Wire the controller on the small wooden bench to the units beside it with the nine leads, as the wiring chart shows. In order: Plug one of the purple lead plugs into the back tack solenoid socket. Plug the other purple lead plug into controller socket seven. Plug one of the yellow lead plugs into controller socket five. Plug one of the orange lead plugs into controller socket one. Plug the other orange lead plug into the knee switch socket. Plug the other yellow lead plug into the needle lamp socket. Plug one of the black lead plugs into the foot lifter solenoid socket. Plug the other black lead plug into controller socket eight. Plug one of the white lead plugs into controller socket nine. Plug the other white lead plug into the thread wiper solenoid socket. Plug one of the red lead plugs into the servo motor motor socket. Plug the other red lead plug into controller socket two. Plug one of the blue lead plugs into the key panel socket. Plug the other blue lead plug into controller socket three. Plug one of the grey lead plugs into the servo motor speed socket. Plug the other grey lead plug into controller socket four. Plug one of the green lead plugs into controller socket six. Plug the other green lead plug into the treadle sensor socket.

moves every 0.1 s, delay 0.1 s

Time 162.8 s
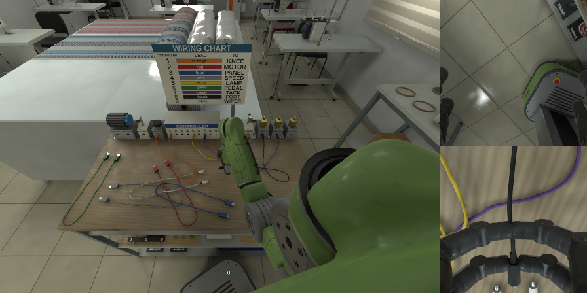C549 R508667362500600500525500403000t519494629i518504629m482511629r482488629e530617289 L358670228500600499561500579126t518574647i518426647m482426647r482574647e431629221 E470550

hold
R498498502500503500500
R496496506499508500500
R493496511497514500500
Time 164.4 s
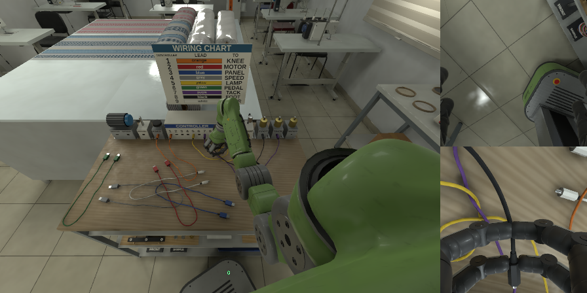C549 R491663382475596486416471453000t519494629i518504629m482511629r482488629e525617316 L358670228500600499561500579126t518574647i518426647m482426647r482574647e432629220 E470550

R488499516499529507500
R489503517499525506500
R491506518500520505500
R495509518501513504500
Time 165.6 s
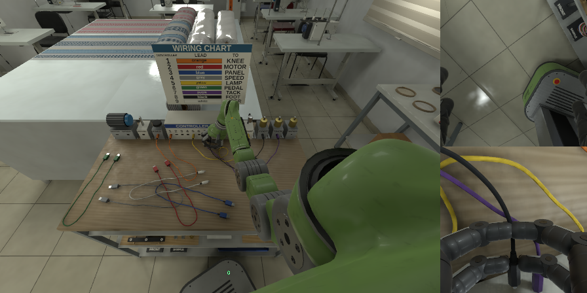C549 R484669399460592500408460499000t519494629i518504629m482511629r482489629e525619324 L358670228500600499561500579126t518574647i518426647m482426647r482574647e432629220 E470550

hold
hold
hold
R500500500
R501500502
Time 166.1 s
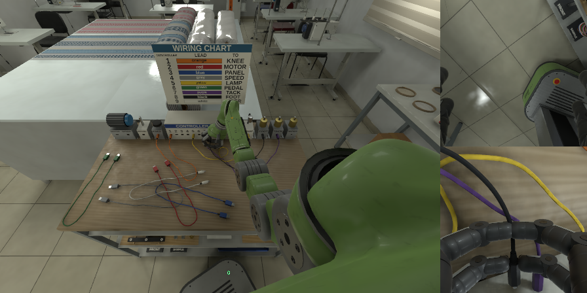C549 R484669400460592500408460499000t519494629i518504629m482511629r482489629e525619324 L358670228500600499561500579126t518574647i518426647m482426647r482574647e432629220 E470550

R501499504
R501499506
R501499506
R501499505
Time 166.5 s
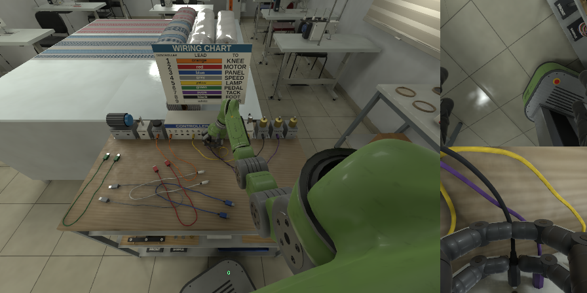C549 R484669402460592500408460499000t519494629i518504629m482511629r482489629e524618326 L358670228500600499561500579126t518574647i518426647m482426647r482574647e432629220 E470550

R501499506
R500499505
R500499505
R501499506
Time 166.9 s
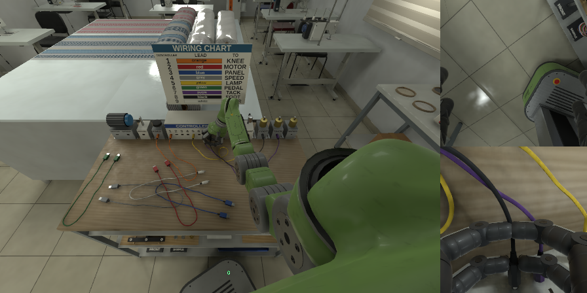C549 R484670404460592500408460499000t519494629i518504629m482511629r482489629e524616329 L358670228500600500561500579126t518574647i518426647m482426647r482574647e432629220 E470550

R501499508
R501498509501501500500
R502498509
R502498508
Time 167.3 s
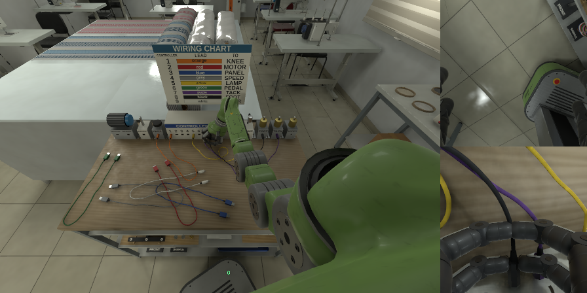C549 R484670406460592500408460500000t519494629i518504629m482511629r482489629e524616331 L358670228500600500561500579126t518574647i518426647m482426647r482574647e431629221 E470550

Re499505506
hold
R501499503
R501499500
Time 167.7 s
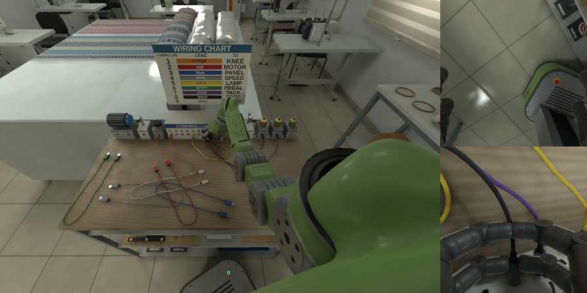C549 R484670407460592501408460500000t519494629i518504629m482511629r482489629e524616332 L358671229500600500561500579126t518574647i518426647m482426647r482574647e431629222 E470550

R501499498
R501499496
R501499496
hold
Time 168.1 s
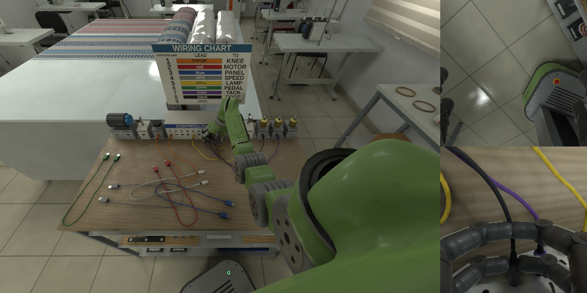C549 R484670405460592501408460500000t519494629i518504629m482511629r482489629e524617329 L358670228500600499561501579126t518574647i518426647m482426647r482574647e431629220 E470550

hold
Rt500513490i500480484m500478486r500522486
Rt500504496i500492493m500488494r500512494
Rt500494501i500507500m500500499r500500499
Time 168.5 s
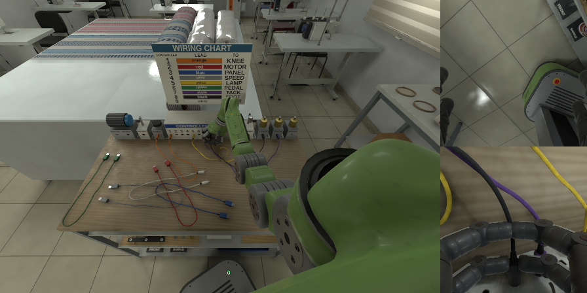C549 R485669405460592501408460500000t519494629i518504629m482511629r482489629e524617329 L358670228500600499561500579126t518574647i518426647m482426647r482574647e432629220 E470550

Rt500490502i500512501m500505501r500496501
Rt500490502i500514502m500505501r500495501
Rt500493501i500511501m500505501
Rt500498500i500504501m500502501
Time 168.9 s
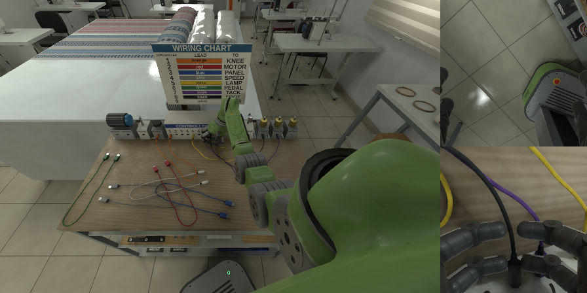C549 R484670405460592500408460500012t519485631i518513630m482515630r482485630e524617329 L358670228500600499561500579126t518574647i518426647m482426647r482574647e432629220 E470550

Rt500501500i500499500r500499500
R501498499i500498500m500499500r500501500
R502496500r500501500
R504492498500500499500
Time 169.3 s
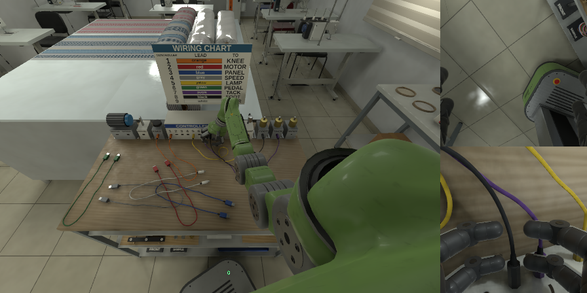C549 R484669405460592501408460500017t519484631i518516631m482517631r482483631e524617329 L358670228500600499561500579126t518574647i518426647m482426647r482574647e432629220 E470550

R505486494500500497500
R503483488500503495500
R499483482500507492500
R495487474499513490500
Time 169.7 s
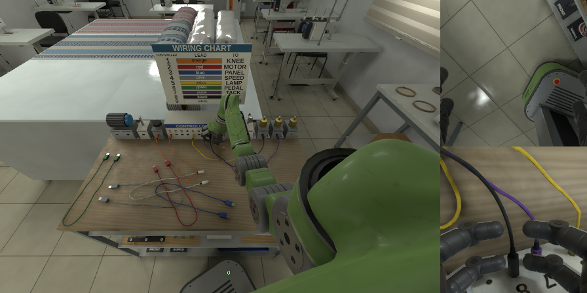C549 R486664403464593502407464502016t519484631i518516631m482516631r482484631e524618327 L358670228500600499561501579126t518574647i518426647m482426647r482574647e431629220 E470550

R491492469498520491500
R487498467497526492500
R485502467497529493500
R485504468496531494500
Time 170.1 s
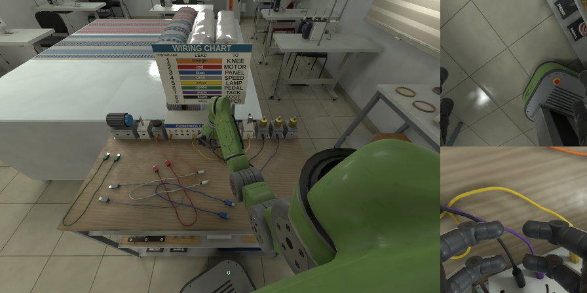C549 R483661391478597508407477529016t519484631i518516631m482516631r482484631e520624316 L358670228500600499561500579126t518574647i518426647m482426647r482574647e432629221 E470550

R485504468495532494500
R485504469495532495500
R486504470495531496500
R487504470494531496500
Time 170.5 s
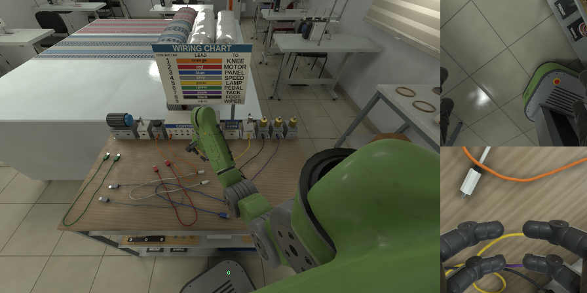C549 R476663377491599510430487570016t519484631i518516631m482516631r482484631e516628307 L358670228500600499561500579126t518574647i518426647m482426647r482574647e432629221 E470550

R487504471494531497500
R489506474494527498500
R492508479495522499500
R495508486497515500500
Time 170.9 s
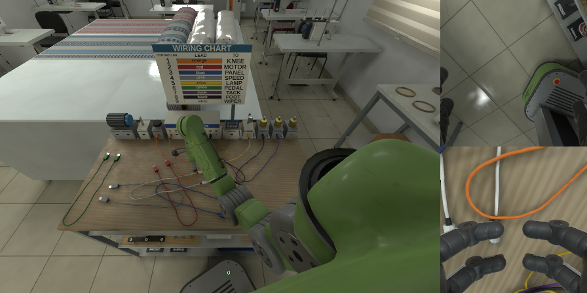C549 R471665365499600504468496595016t519484631i518516631m482516631r482484631e513629303 L358671228500600499561500579126t518574647i518426647m482426647r482574647e432629221 E470550

R498506492498508500500
R500504496499504500500
hold
hold
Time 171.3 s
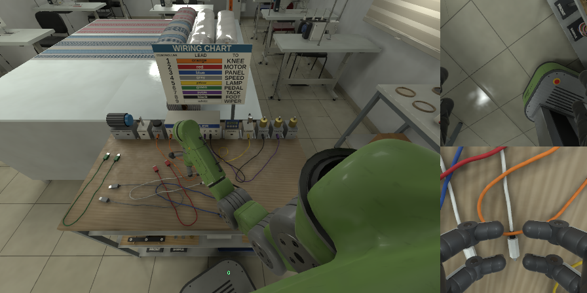C549 R469668360500600501484499599016t519484631i518516631m482516631r482484631e512631301 L358670228500600499561500579126t518574647i518426647m482426647r482574647e432629221 E470550

hold
hold
R502501500499499503500
R502502500498498508500
R503504499497497514500
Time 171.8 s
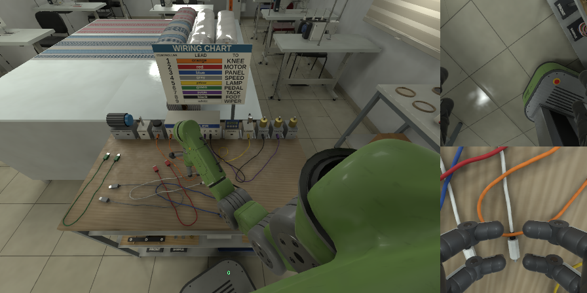C549 R469668361498600500483499599016t519484631i518516631m482516631r482484631e513631301 L358671228500600500561500579126t518574647i518426647m482426647r482574647e432629221 E470550

R504506499496496518500
R504509499496496519500
R504511500496497517500
R503511499497498512500
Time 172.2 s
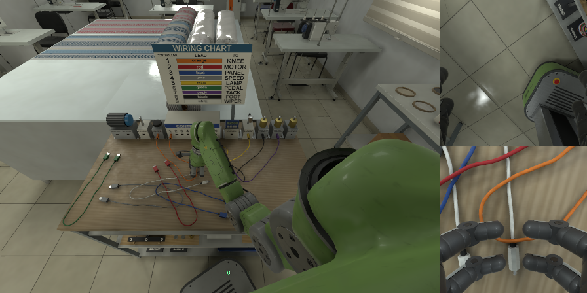C549 R469671360475597494478500598016t519484631i518516631m482516631r482484631e519636300 L358670228500600500561500579126t518574647i518426647m482426647r482574647e432629221 E470550

R501510499499499507500
R501507499
R501503499
R501502499
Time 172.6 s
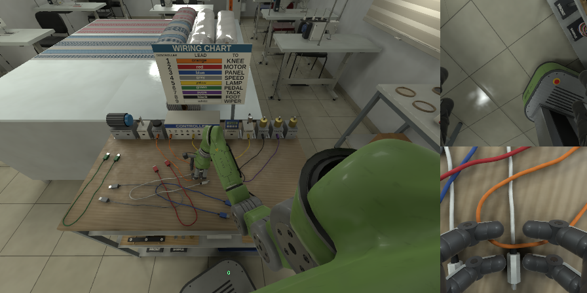C549 R469675360464593491476500597016t519484631i518516631m482516631r482484631e523639298 L358670228500600499561500579126t518574647i518426647m482426647r482574647e431629221 E470550

hold
hold
Rt500505499i500495500m500495500r500505500
hold
Rt500504500i500495500m500495500
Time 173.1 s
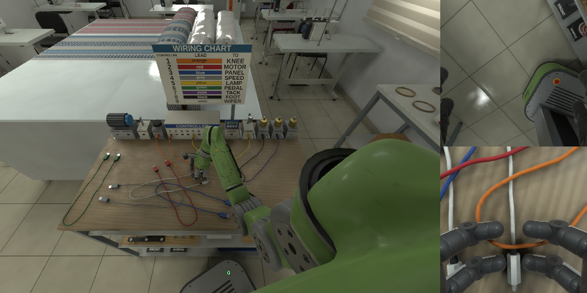C549 R469676360464593491476500597014t519485631i518515631m482515630r482485630e523639298 L358671228500600500561500579126t518574647i518426647m482426647r482574647e432629221 E470550

Rt500503500i500495500m500501500r500499500
Rt500503500i500495500m500501500r500499500
Rt500503500i500495500
Rt500504500i500495500
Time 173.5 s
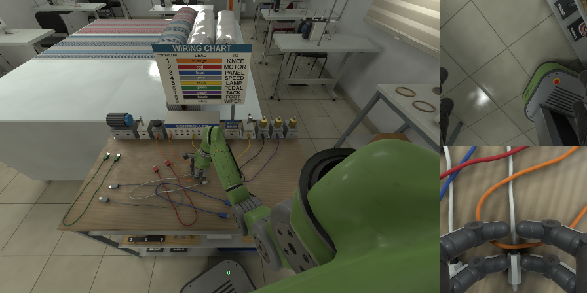C549 R469676360464593491476500597003t519490631i518509631m482513630r482487630e523639298 L358670228500600500561500579126t518574647i518426647m482426647r482574647e432629221 E470550

Rt500504500
Rt500504500
Rt500500498i500496497m500497499r500503499
R501499500i500496497
R502498500t500501498i500495497m500496499r500504499
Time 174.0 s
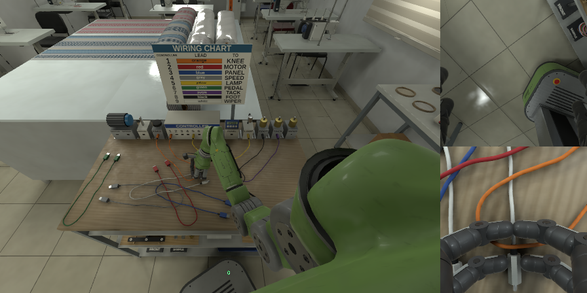C549 R469676360464593491476500597000t519493631i518506631m482513630r482487630e523639298 L358670228500600499561500579126t518574647i518426647m482426647r482574647e432629221 E470550

R505497501m500496499
R510497502
R516497503
R522497504
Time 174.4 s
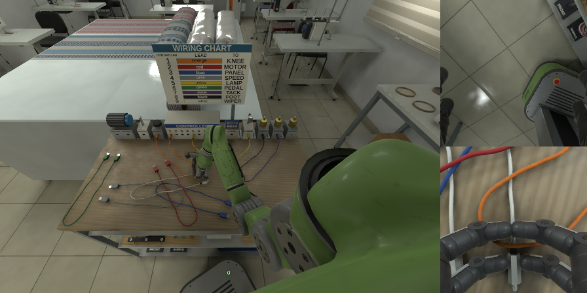C549 R472675361464593491476500597000t519492630i518505630m482513630r482487630e523639298 L358670228500600499561500579126t518574647i518426647m482426647r482574647e432629221 E470550

R525498506
R525500506
R521502505499499500500i500497498
R515503504
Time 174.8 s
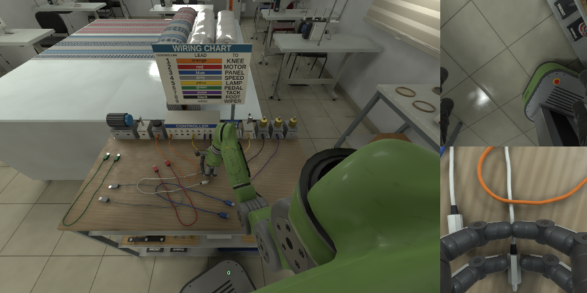C549 R482675363463593491476500597000t519492630i518505630m482513630r482487630e526639298 L358670228500600500561500579126t518574647i518426647m482426647r482574647e431629221 E470550

R509502502t500501499
R504501500
R502501500
hold
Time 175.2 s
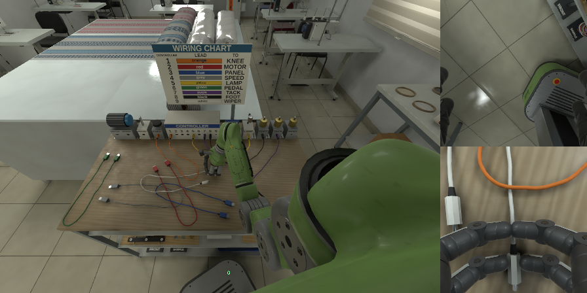C549 R486676364463593490475501597000t519492630i518505630m482513630r482487630e528639299 L358670228500600499561500579126t518574647i518426647m482426647r482574647e431629221 E470550

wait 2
Rt500500499i500499499m500498499r500503499
Rt500495500i500506500m500501500r500499500
Rt500489501i500513500m500506500r500495500
Rt500489501i500515501m500507501r500493501
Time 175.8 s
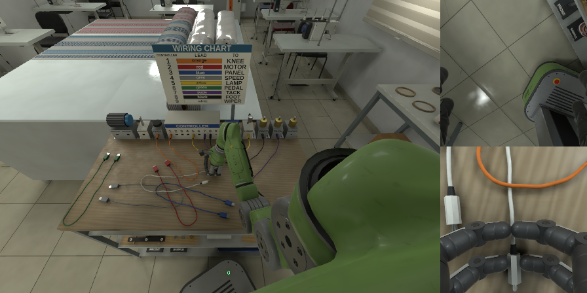C549 R486676365464593490475501597002t519489630i518507630m482513630r482487630e528639299 L358670228500600499561500579126t518574647i518426647m482426647r482574647e431629221 E470550

Rm500507501r500493501
Ri500505500m500506501r500494501
Rt500500499m500505501r500495501
Rt500501500m500504501
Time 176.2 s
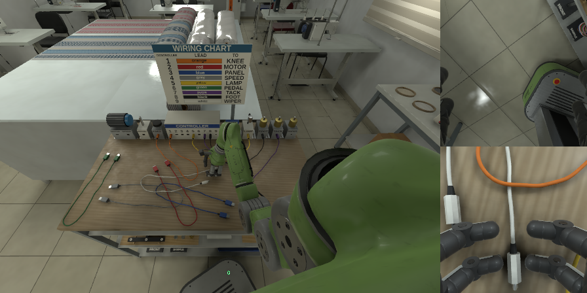C549 R486676365464593490475501597024t519480631i518520631m482519630r482481630e528639299 L358670228500600499561500579126t518574647i518426647m482426647r482574647e431629221 E470550

R501500499r500497501
R501498499500501500500
R501495499501501498500
R500491499502500495500m500500501r500501500
R500488499503500491500m500498500r500502500
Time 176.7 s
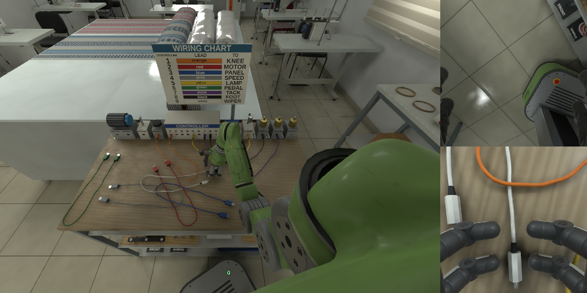C549 R486675364465593491476500597023t519481631i518520630m482522631r482478631e528638299 L358670228500600499561500579126t518574647i518426647m482426647r482574647e431629221 E470550

R500488499504500486500
R499489499504500483500
R499490499504500482500r500501500
R499492499503500485500
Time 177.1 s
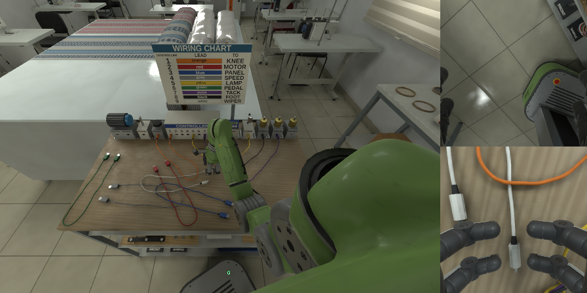C549 R486670365483599496476500597022t519481631i518520630m482520631r482480631e523636300 L358670228500600499561500579126t518574647i518426647m482426647r482574647e431629221 E470550

R500494499502500490500
R501496499501500495500
R501498500501500498500
hold
